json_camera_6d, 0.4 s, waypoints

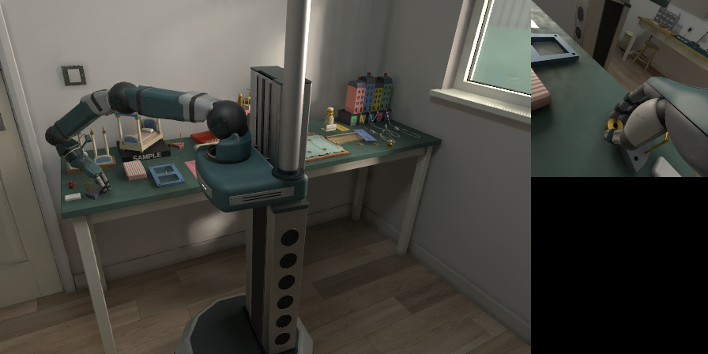R -603 37 1361, 17 75 64, 75 31 -58, 18, tips 15 28 124, 21 60 126, 4 62 125. Base. Camera 1479, 3 -89 -45
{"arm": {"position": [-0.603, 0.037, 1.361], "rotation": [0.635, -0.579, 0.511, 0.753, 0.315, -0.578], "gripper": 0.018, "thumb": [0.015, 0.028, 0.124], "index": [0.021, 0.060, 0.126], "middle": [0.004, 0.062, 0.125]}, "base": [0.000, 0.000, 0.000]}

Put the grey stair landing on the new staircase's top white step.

{"arm": {"position": [-0.602, 0.024, 1.355], "rotation": [0.634, -0.580, 0.511, 0.754, 0.315, -0.577], "gripper": 0.003, "thumb": [0.017, 0.048, 0.118], "index": [0.020, 0.046, 0.121], "middle": [0.004, 0.056, 0.123]}, "base": [0.000, 0.000, 0.000]}
